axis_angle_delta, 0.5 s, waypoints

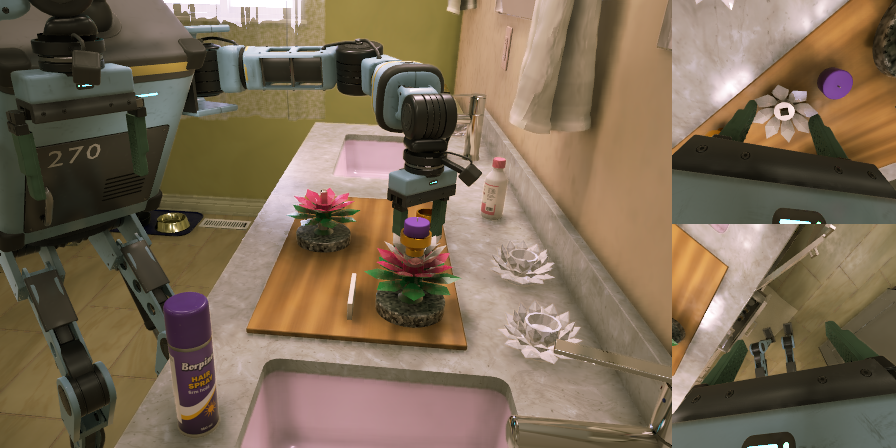R 470 -167 220, 0 0 -100, 0 -100 0, 110. L 625 297 39, 1 0 -100, -22 -98 -1, 73. Base. Camera 1077 -404 426, -62 67 -41, 73 68 2

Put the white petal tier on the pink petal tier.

right position: 0.0 0.0 0.0
left position: -2.3 -1.2 6.4; rotation: -0.01 0.07 -1.00 4.3; gripper: 6.8
base: 0.0 0.0 0.0
